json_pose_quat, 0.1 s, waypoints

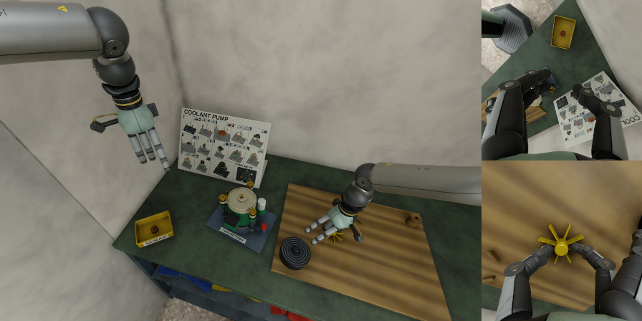R 510 -360 877, 0 0 -100, -26 96 0, 28, tips 0 -23 145, 23 102 129, 0 22 146, -23 102 129. L 588 249 1226, 0 0 -100, 87 49 0, 35, tips 0 27 145, 23 -26 146, 0 -26 146, -23 -103 129. Base. Head -1 45. Camera 138 -2 1634, 70 -1 -71, -2 -100 0
{"right": {"position": [0.510, -0.360, 0.877], "rotation": [0.000, -0.133, 0.991, 0.000], "gripper": 0.028, "thumb": [0.000, -0.023, 0.145], "index": [0.023, 0.102, 0.129], "middle": [0.000, 0.022, 0.146], "ring": [-0.023, 0.102, 0.129]}, "left": {"position": [0.588, 0.249, 1.226], "rotation": [0.002, -0.505, -0.863, 0.001], "gripper": 0.035, "thumb": [0.000, 0.027, 0.145], "index": [0.023, -0.026, 0.146], "middle": [0.000, -0.026, 0.146], "ring": [-0.023, -0.103, 0.129]}, "base": [0.000, 0.000, 0.000], "head": [-0.019, 0.786]}

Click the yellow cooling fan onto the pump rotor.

{"right": {"rotation": [-0.003, -0.136, 0.991, 0.000], "gripper": 0.019, "thumb": [0.000, -0.019, 0.145], "middle": [0.000, 0.015, 0.146], "ring": [-0.023, 0.101, 0.130]}}
